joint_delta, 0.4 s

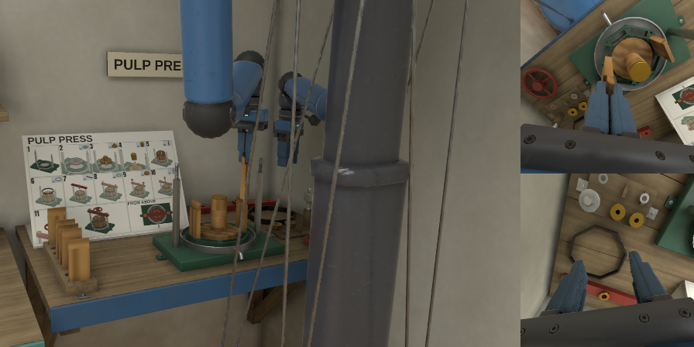R joints 8 8 91 0 -100 -36, 485 -274 939, 0 0 -100, -47 88 0, 54. L joints -45 3 108 0 -111 -2, 341 -42 995, 0 1 -100, 73 68 0, 7. Torso joints 835. Base. Camera -803 650 1270, 82 -53 -23, -53 -85 5

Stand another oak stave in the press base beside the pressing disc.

L503497492504513497493 B500500500
